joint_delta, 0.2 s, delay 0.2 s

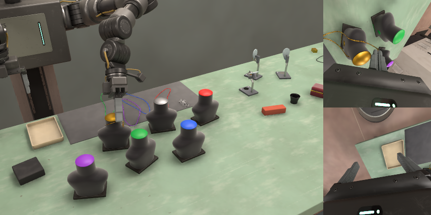R joints 143 3 -134 114 -34 35 -163, 449 -82 153, 0 0 -100, 0 100 0, 110. L joints 112 32 -116 88 -45 -5 52, 720 220 122, 59 -21 -78, 79 -3 61, 0. Torso joints 642. Camera 1556 20 684, -79 32 -53, 40 92 -3

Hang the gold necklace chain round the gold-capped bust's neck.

R498500499501500498500500 L475549547500428522807499 T502
